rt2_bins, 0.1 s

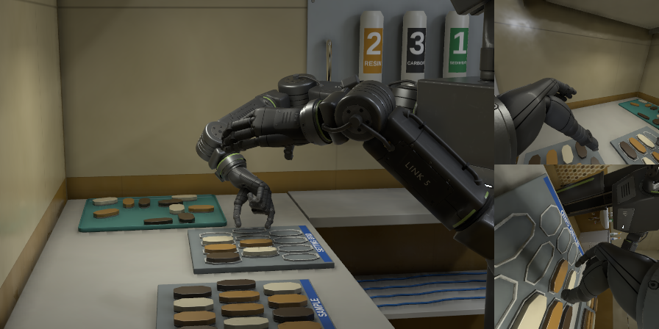R 412 -295 859, 34 45 -83, -80 60 -1, 31, tips 13 9 105, 13 69 106, 6 36 62, -8 34 55, -18 33 50. L 574 9 1078, -9 -78 -62, -87 36 -33, 81, tips 13 10 103, 18 -89 104, 3 -89 105, -11 -90 102, -24 -88 86. Base. Camera 1124 960 1256, -48 -86 -19, -87 49 0

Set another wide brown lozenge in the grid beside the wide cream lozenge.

0 128 122 129 127 129 105 185 127 119 129 127 136 129 128 128 130 128 129 129 128 128 130 128 128 128 128 128 128 0 128 128 128 128 128 128 128 128 128 128 128 128 128 128 128 128 128 128
